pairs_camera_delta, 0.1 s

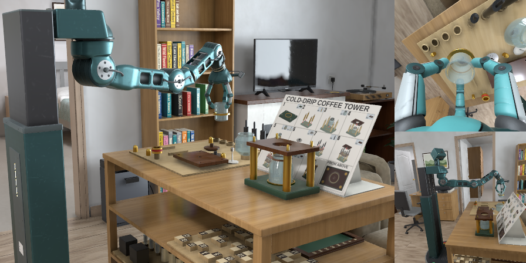R 102 -114 2057, 6 97 24, -40 25 -88, 51, tips 0 -34 152, 29 17 152, -30 17 152. Base. Camera 1273, -1 -98 -18

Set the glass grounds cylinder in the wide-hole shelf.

position x=+44 y=-12 z=-54 rotation rx=-0.6 ry=+3.4 rz=+0.9 grip=-15 thumb thumb_x=+0 thumb_y=+20 thumb_z=-7 index index_x=-25 index_y=-14 index_z=-11 middle middle_x=+26 middle_y=-14 middle_z=-12 | base forward=+0 left=+0 turn_left=+0.0
